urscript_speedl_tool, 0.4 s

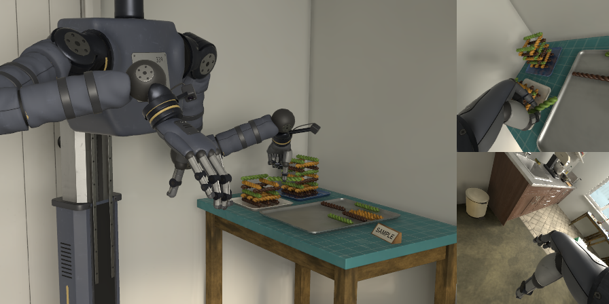R -50 257 1095, 0 100 0, 82 0 -57, 96, tips 15 -12 123, 21 106 124, 4 106 125, -13 107 122, -28 104 102. L 183 421 2067, 0 100 0, -1 0 -100, 2, tips 15 -33 124, 16 -58 125, 7 -44 64, -10 -41 58, -21 -41 52. Base. Camera 541, 0 16 99, 100 0 0

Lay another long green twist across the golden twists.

speedl(in_tool([0.000, 0.000, 0.000, 0.00, 0.00, 0.00]), a=5) # right
rq_move(0) # right
set_thumb([0.000, 0.000, 0.000]) # right
set_index([0.000, 0.000, 0.000]) # right
set_middle([0.000, 0.000, 0.000]) # right
set_ring([0.000, 0.000, 0.000]) # right
set_little([0.000, 0.000, 0.000]) # right
speedl(in_tool([-0.098, -0.154, -0.017, -0.01, 0.00, -1.04]), a=5) # left
rq_move(254) # left
set_thumb([0.000, 0.000, 0.000]) # left
set_index([0.000, 0.000, 0.000]) # left
set_middle([0.000, 0.000, 0.000]) # left
set_ring([-0.002, -0.002, -0.002]) # left
set_little([0.000, 0.000, 0.000]) # left
set_base([0.000, 0.000, 0.000])
